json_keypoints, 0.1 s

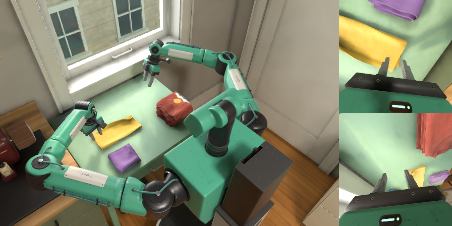R 720 -181 904, -1 38 -93, -99 15 7, 50. L 630 214 820, -1 -8 -100, -15 99 -7, 35. Base. Camera -249 470 1912, 51 -44 -74, -64 -77 1
{"right": {"points": [720.4, -226.1, 1015.0, 754.3, -186.3, 901.4, 685.0, -175.7, 906.2]}, "left": {"points": [630.2, 223.1, 939.5, 625.4, 241.2, 817.8, 633.6, 187.0, 821.8]}, "base": [0.0, 0.0, 0.000]}

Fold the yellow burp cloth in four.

{"right": {"points": [720.4, -226.2, 1015.0, 754.3, -186.3, 901.4, 685.0, -175.7, 906.2]}, "left": {"points": [637.3, 222.3, 944.5, 629.4, 239.5, 822.8, 643.6, 186.7, 826.8]}, "base": [0.2, -0.1, 0.000]}
